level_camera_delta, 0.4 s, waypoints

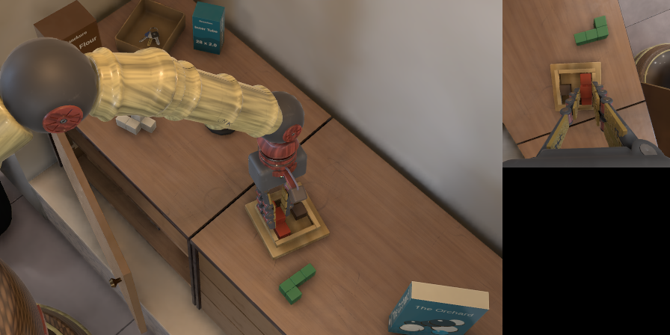R 99 1244 604, 6 99 -11, -90 0 -44, 23. Base. Camera 1305, 4 87 49, 100 -4 0

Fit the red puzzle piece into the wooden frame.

R500503499500500500511
